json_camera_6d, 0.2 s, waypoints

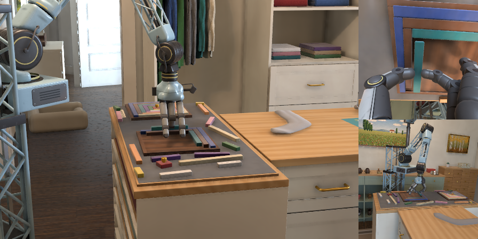R -37 25 1903, -1 97 26, 18 26 -95, 12, tips 0 -20 157, 30 106 171, 0 16 159, -30 114 166. Base. Camera 575, 0 -97 -26
{"arm": {"position": [-0.037, 0.025, 1.903], "rotation": [0.984, -0.039, 0.174, 0.178, 0.256, -0.950], "gripper": 0.012, "thumb": [0.000, -0.020, 0.157], "index": [0.030, 0.106, 0.171], "middle": [0.000, 0.016, 0.159], "ring": [-0.030, 0.114, 0.166]}, "base": [0.000, 0.000, 0.000]}

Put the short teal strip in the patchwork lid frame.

{"arm": {"position": [-0.037, 0.039, 1.908], "rotation": [0.984, -0.040, 0.173, 0.177, 0.257, -0.950], "gripper": 0.000, "thumb": [0.000, -0.018, 0.156], "index": [0.030, 0.106, 0.171], "middle": [0.000, 0.013, 0.158], "ring": [-0.030, 0.114, 0.166]}, "base": [0.000, 0.000, 0.000]}
